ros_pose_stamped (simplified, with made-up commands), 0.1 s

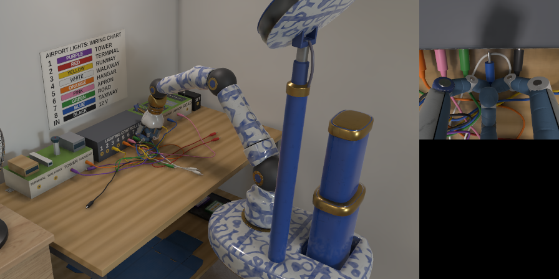R 665 -116 18, 23 1 -97, -50 -86 -12, 10, tips 0 -7 131, 10 7 131, 18 -11 95. Base. Camera -513 1217 960, 49 -74 -46, -82 -57 4
pose: {position: {x: 0.6650, y: -0.1159, z: 0.0182}, orientation: {x: -0.958, y: 0.264, z: -0.110, w: 0.035}}
gripper: {position: 0.0104}
thumb: {thumb_x: 0.0000, thumb_y: -0.0071, thumb_z: 0.1305}
index: {index_x: 0.0099, index_y: 0.0068, index_z: 0.1308}
middle: {middle_x: 0.0175, middle_y: -0.0106, middle_z: 0.0954}
base: {forward: 0.0000, left: 0.0000, turn_left: 0.000}

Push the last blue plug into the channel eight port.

pose: {position: {x: 0.6699, y: -0.1146, z: 0.0191}, orientation: {x: -0.956, y: 0.259, z: -0.131, w: 0.041}}
gripper: {position: 0.0077}
thumb: {thumb_x: 0.0000, thumb_y: -0.0059, thumb_z: 0.1298}
index: {index_x: 0.0081, index_y: 0.0039, index_z: 0.1290}
middle: {middle_x: 0.0176, middle_y: -0.0106, middle_z: 0.0952}
base: {forward: 0.0000, left: -0.0001, turn_left: 0.000}
